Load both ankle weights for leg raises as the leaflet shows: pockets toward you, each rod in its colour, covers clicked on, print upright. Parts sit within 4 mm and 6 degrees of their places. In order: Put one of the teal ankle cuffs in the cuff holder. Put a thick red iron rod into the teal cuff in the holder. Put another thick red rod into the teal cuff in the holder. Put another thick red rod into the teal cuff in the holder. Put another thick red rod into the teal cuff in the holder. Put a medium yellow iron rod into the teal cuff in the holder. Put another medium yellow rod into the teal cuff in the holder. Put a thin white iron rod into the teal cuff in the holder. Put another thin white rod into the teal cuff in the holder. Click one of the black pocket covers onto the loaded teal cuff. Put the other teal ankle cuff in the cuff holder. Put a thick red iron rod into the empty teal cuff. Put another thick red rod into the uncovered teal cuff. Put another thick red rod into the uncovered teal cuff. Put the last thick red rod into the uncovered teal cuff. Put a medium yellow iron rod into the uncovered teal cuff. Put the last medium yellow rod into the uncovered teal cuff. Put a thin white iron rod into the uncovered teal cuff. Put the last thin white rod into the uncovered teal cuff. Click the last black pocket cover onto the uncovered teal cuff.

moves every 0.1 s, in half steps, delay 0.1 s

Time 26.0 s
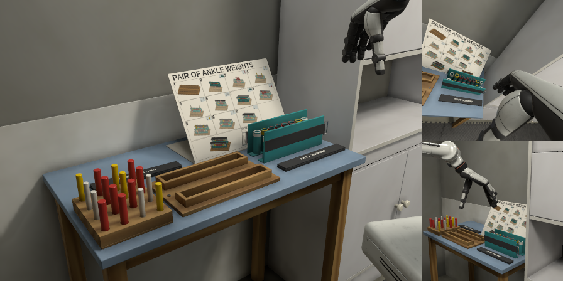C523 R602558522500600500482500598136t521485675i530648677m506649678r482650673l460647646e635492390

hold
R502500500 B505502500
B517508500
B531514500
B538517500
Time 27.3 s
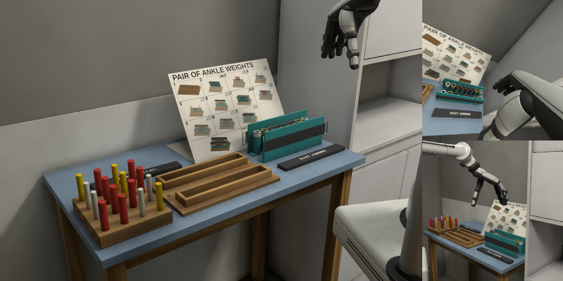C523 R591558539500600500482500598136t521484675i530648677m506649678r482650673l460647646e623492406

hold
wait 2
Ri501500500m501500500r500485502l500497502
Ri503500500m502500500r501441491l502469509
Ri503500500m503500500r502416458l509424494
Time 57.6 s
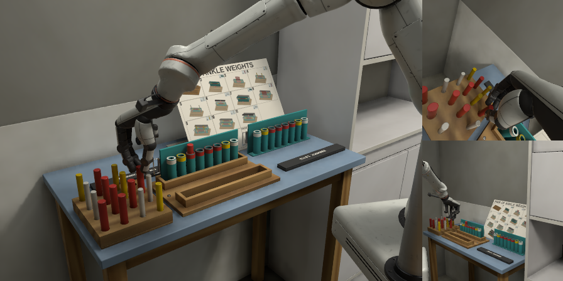C523 R454610480500600500419500558008t521552676i534581678m509582678r486557589l470556580e575503439

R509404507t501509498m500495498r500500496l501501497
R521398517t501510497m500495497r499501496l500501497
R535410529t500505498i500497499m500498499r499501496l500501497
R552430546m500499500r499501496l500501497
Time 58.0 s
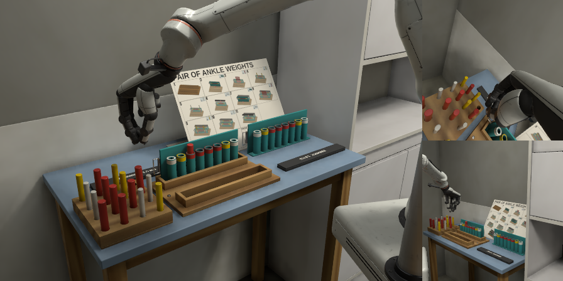C523 R458589484499600500419499558000t522560674i533576677m509577675r486558584l470558576e584498438

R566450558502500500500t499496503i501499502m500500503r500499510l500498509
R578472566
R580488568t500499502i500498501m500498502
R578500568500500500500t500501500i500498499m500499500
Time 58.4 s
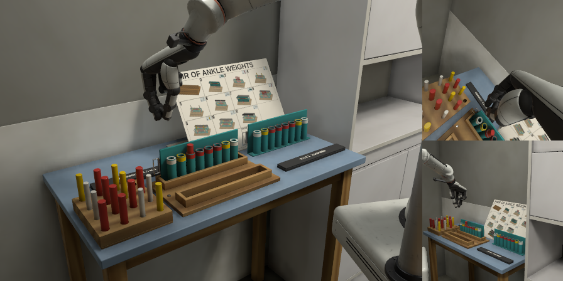C523 R474582498498600501419498558000t521557677i534575679m509577678r486557593l469556584e595494438

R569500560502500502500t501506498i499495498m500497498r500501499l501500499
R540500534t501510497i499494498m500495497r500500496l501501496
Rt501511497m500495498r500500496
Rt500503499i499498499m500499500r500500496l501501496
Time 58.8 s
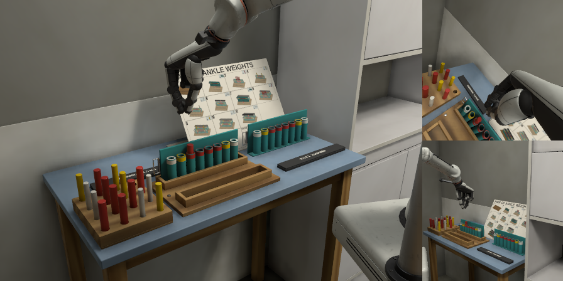C523 R482582506497600502418497558000t521560676i534573678m509574677r486557591l470556582e600493438

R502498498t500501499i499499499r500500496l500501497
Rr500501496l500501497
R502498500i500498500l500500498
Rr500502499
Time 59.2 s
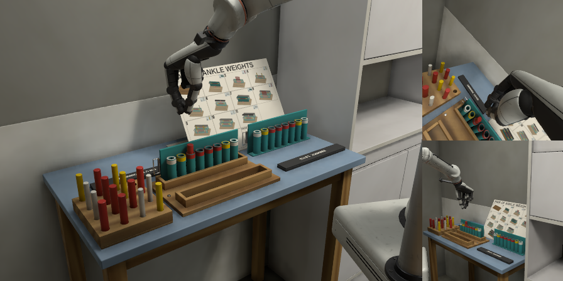C523 R482582506498600502419497558000t521559676i533573678m509574677r486558586l470558577e599493438

R495502493t501501500i500499500m500501500r500501500l501499500
R480510479t500495501i500507501m500507501r500500503l500499502
R466520465t500488501i502515502m500512501l500500504
R457530459t500486501i500516501m500513501r499500503l500500505
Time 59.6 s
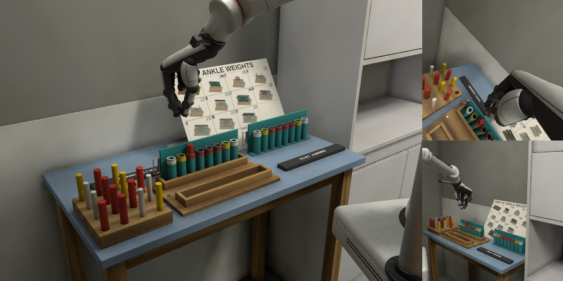C523 R478585502498600502419497558005t521554677i534579679m509580678r486558588l469557579e597494438

R449538452498500498500t500490500i500509499r499500503
R440546443r500500503l500500502
R435550438r500500503l500499502
R435550438498500500500r500500503l501499501
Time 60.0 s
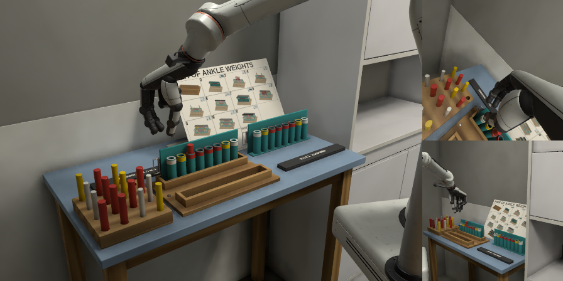C523 R467594492500600501419499558023t521544677i534588678m509589678r486558591l469557583e589496439

R442554445r500499502l501499501
R454562455
R471560470
R488550488
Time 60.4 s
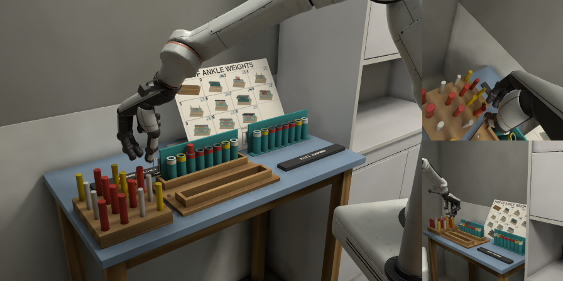C523 R455607481501600500419500558023t521544677i534588678m509589678r486557593l470556584e578501439

R500532498
R504512501
R504500501500500500500
hold
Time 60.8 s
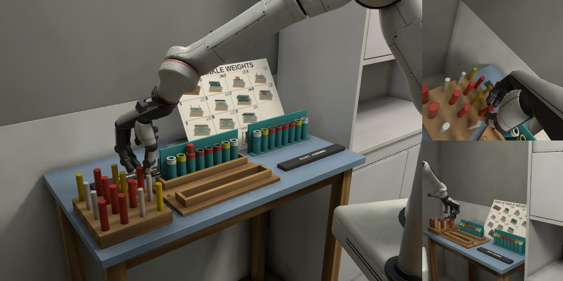C523 R454613480500600500419500558023t521544677i534588678m509589678r486557593l470556584e574504439

hold
R502500502t500505500i500495500m500494500
R502502502
R502504502t500505500i500495500m500494500
R502504502t500504500i500495500m500494500
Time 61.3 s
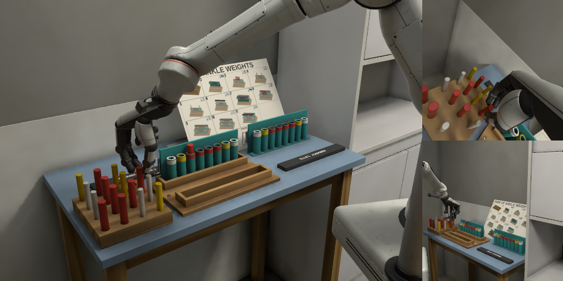C523 R454613480500600500419500558014t521548677i534584678m509584678r486557593l470556584e574504439

Rt500504500i500495500m500494499
Rt500499500i499497500m500499499
Rt500504498i499499499m500498498
Rt501509497i499497498m500497498r500501496l500501497
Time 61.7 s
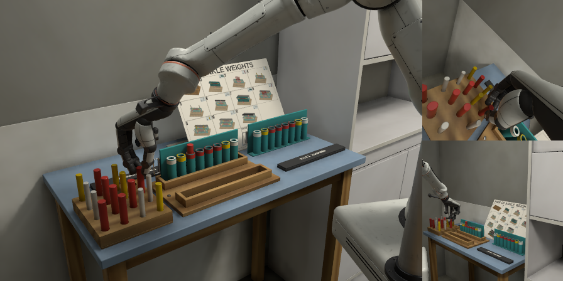C523 R454614480500600500419500558010t521549677i534581679m509580678r486557593l470556584e573504440

Rt501511497m500496499r500500496l501501496
R502494500t501508498m500497499r500500496
R502476500r500500496l501501497
R502452500m500496498r500500496l501501497
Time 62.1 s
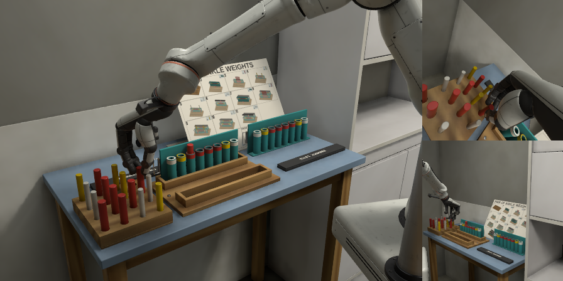C523 R454614480500600500419500558008t522551676i534581678m509580678r486557589l470557580e574504439

R504424501t500508498i499495499r500501496l501501497
R509404507r500501496l500501497
R521398517t501510497m499495498r500501496l500501497
R535408529i498495498r499501496l500501497
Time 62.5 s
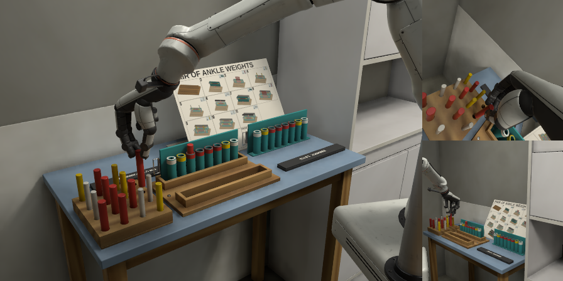C523 R455599481500600500419500558008t521551676i534581678m509580678r486558585l470558577e579501438

R552426544500500502500r499501497l500501497
R566448558r499502498
R576472564
R579486570502500500500i499494498r500502498l500500499
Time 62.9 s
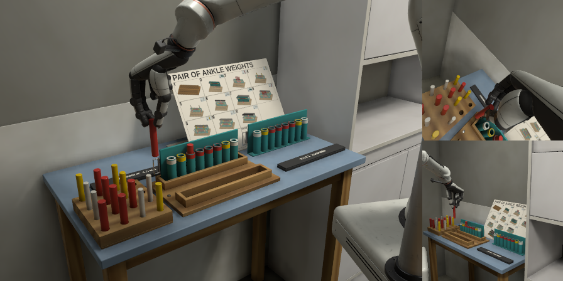C523 R467583492498600501419498558008t522552676i533582678m508579678r486560580l469559573e593495438

R578498568
R578502566502500502500
R575510562
R568518558
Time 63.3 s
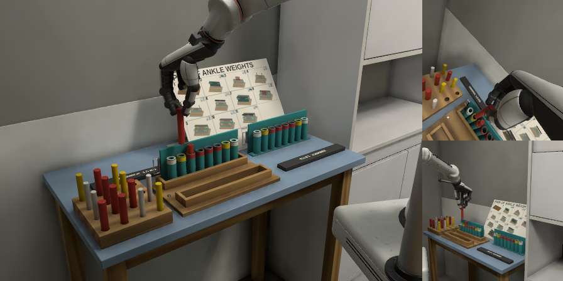C523 R482583505497600501418497558008t522552676i534581678m508579678r486561579l469559572e599493438

R545526537
R521530517
R507520503
hold
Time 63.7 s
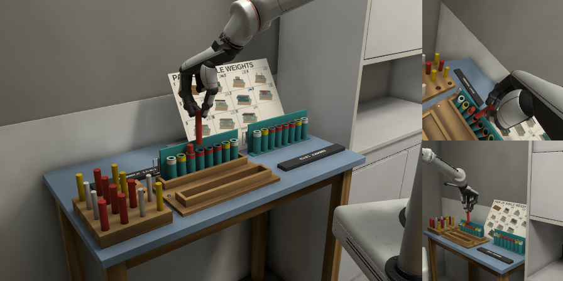C523 R491588514497600501418497558008t522552676i534581678m508579678r486561579l469559572e602493439

hold
hold
hold
hold
